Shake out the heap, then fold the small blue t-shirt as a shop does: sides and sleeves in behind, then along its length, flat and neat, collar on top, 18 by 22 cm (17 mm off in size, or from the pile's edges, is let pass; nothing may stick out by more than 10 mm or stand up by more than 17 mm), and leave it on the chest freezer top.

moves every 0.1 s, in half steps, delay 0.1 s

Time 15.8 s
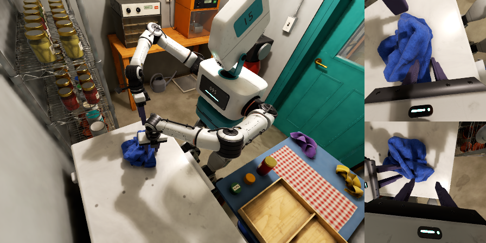C547 R462673406511598482463520591070e468591490 L476696372490598515596506528040e549612331

L502502499499500498490
hold
L503502501499500498497
hold
L502504499501500497490
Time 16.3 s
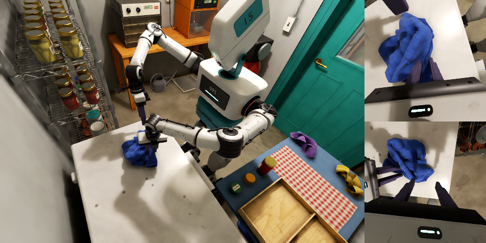C547 R462673406511598482463520591070e468591490 L476696372490598514596506528028e549611331

L502504499501500497490
hold
hold
L503502501499500498491
L503502501499500498491
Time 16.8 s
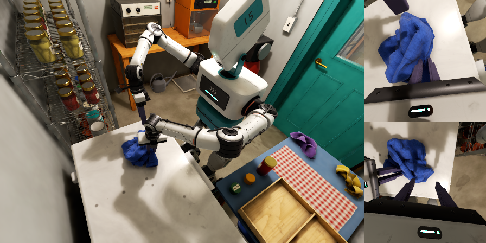C547 R462673406511598482463520591070e468591490 L476696372490598515596505528019e549612331

L502502499500500500495
L502502499500498500495
L502502499499498498495
L500502500499500498500
hold
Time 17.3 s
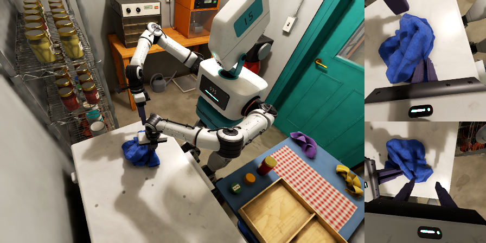C547 R462673406511598482463520591070e468591490 L476696372490598514596505529010e549612331

hold
hold
hold
L502504499
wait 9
L501484497499498503500
L503462495497496505500
L502438493494494508500e522456495
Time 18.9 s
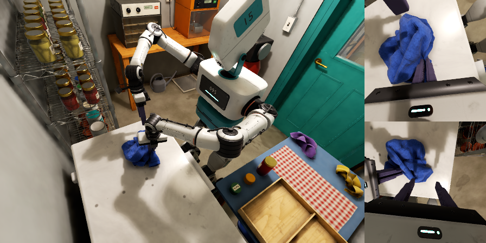C547 R462673406511598482463520591070e468591490 L476695372489598514595506529007e549611331

L503422489493494511500e526446496
L503412489492494513500e532442496
L500412487492494513500e533448498
L500412487492494513500e533454498
L500414487493494513500e534456500
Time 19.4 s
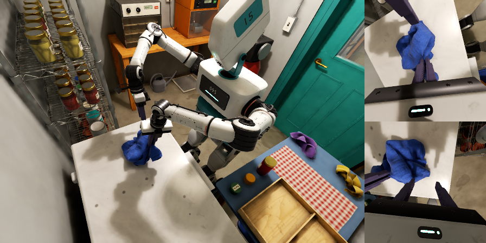C547 R462673406511598482463520591070e468591490 L477674369478597507592518534006e557597330

L500414485494494514500e534456502
L499412484492494515500
L498412482492494515500
L499414484492496515500
L498414482492496515500e532464507
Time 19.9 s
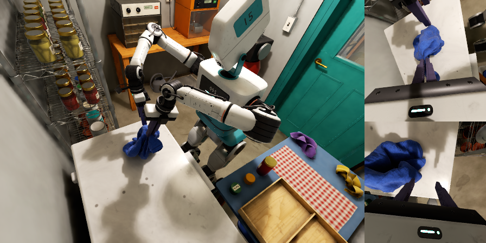C547 R462673406511598482463520591070e468591490 L477650365465594498587533537006e566586330

L498414480492494515500e532464509
L496412480493494517500e530470507
L496412480493494517500e530474507
L495414478493494517500e528476510
L495414478493494517500e526478509
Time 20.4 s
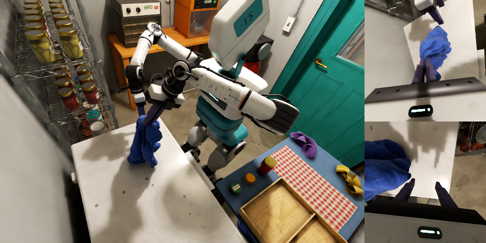C547 R462673406511598482463520591070e468591490 L476626360451587490579549538006e575578332

L495412477493494517500e524478509
L495412477491494519500e522478510
L492414475491494519500e520482510
L492412475493494519500e517482514
L492412475493494519500e517484514
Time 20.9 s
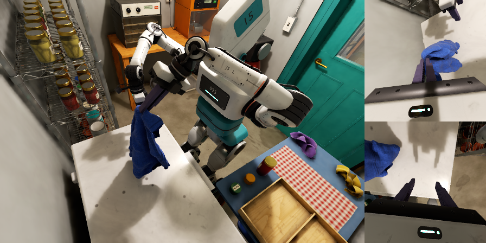C547 R462673406511598482463520591070e468591490 L475602354438576481567564538006e581572334

L493412473491494519500e514484512
L491414471491494519490e512486511
L491412471494494521500e511486513
L491414471494494521500e509488514
L491416471491494519500e506488513
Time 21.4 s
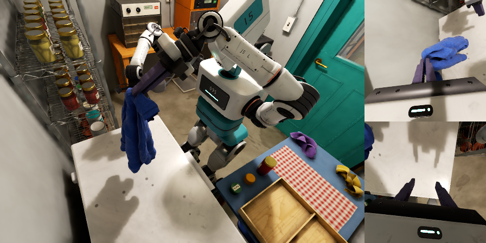C547 R462673406511598482463520591070e468591490 L473578346427563473553577537006e584568338

L492432475493494517500e503490510
L494450481496496514500e502494508
L497474490
hold
hold
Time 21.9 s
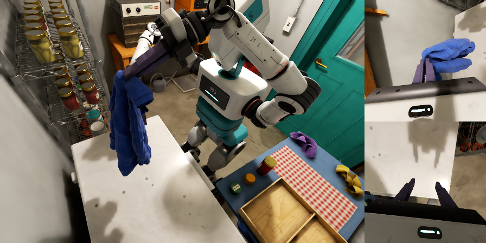C547 R462673406511598483463520591070e468591490 L471562340421552467541584535005e585566341

hold
hold
hold
hold
hold
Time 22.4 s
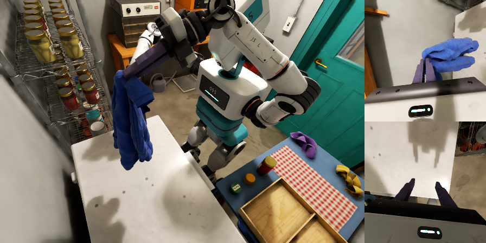C547 R462673406511598482463520591070e468591490 L471562341421552467541584535005e585566341

hold
hold
hold
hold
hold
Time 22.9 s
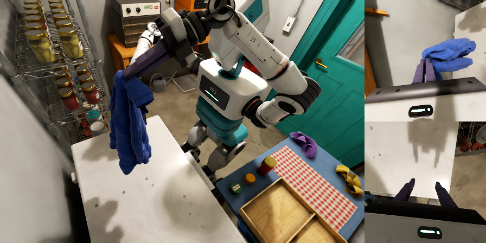C547 R462673406511598482463520591070e468591490 L471562341421552467541584535005e585566341

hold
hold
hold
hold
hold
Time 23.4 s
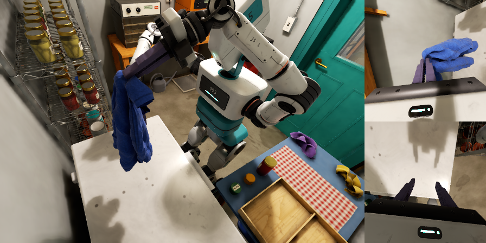C547 R462673406511598482463520591070e468591490 L471562340421552467541584535005e585566341

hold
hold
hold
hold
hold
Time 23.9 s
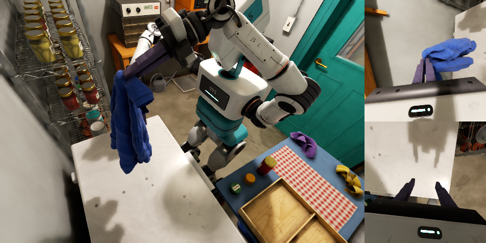C547 R462673406511598482463520591070e468591490 L471562341421552467541584535005e585566341

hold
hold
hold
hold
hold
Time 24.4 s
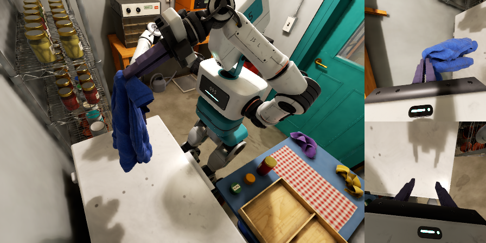C547 R462673406511598482463520591070e468591490 L471562341421552467541584535005e585566341

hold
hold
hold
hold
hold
R500492494497498505500 L493502498
